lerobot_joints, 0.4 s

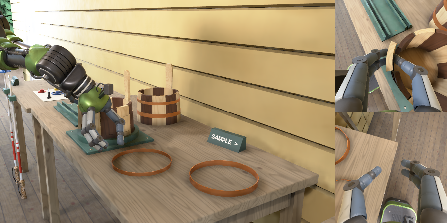R joints 68 -9 98 39 -60 67, 288 -626 171, 10 -58 -81, -94 -31 10, 43, tips 0 -31 145, 12 30 147, -12 30 147. L joints -66 13 67 -52 -72 -151, 393 -97 159, 30 60 -74, 84 -53 -9, 5, tips 0 9 144, 12 -13 146, -12 -14 146. Torso joints 840. Base. Camera -29 -1391 481, 52 81 -27, 84 -54 0
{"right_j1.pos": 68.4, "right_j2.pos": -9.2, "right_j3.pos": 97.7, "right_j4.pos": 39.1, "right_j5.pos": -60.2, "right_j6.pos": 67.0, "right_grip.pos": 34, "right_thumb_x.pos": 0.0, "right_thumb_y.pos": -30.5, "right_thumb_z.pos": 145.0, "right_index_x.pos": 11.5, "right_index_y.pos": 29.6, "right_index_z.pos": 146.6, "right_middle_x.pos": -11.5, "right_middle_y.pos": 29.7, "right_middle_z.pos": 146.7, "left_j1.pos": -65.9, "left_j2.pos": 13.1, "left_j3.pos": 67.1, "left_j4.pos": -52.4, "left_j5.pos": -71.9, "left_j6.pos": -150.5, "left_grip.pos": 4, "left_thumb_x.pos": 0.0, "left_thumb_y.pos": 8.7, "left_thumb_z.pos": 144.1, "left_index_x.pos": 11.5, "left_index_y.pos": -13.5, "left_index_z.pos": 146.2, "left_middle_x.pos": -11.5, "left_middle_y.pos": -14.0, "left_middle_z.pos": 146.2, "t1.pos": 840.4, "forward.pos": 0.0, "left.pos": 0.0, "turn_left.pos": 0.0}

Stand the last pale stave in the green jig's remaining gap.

{"right_j1.pos": 68.4, "right_j2.pos": -9.2, "right_j3.pos": 97.8, "right_j4.pos": 39.1, "right_j5.pos": -60.2, "right_j6.pos": 67.0, "right_grip.pos": 34, "right_thumb_x.pos": 0.0, "right_thumb_y.pos": -30.6, "right_thumb_z.pos": 145.0, "right_index_x.pos": 11.5, "right_index_y.pos": 29.3, "right_index_z.pos": 146.8, "right_middle_x.pos": -11.5, "right_middle_y.pos": 29.6, "right_middle_z.pos": 146.4, "left_j1.pos": -65.2, "left_j2.pos": 14.7, "left_j3.pos": 64.2, "left_j4.pos": -52.9, "left_j5.pos": -70.1, "left_j6.pos": -149.7, "left_grip.pos": 0, "left_thumb_x.pos": 0.0, "left_thumb_y.pos": -19.9, "left_thumb_z.pos": 125.6, "left_index_x.pos": 11.5, "left_index_y.pos": 12.1, "left_index_z.pos": 133.1, "left_middle_x.pos": -11.5, "left_middle_y.pos": 12.4, "left_middle_z.pos": 132.7, "t1.pos": 840.4, "forward.pos": 0.1, "left.pos": -0.2, "turn_left.pos": 0.0}
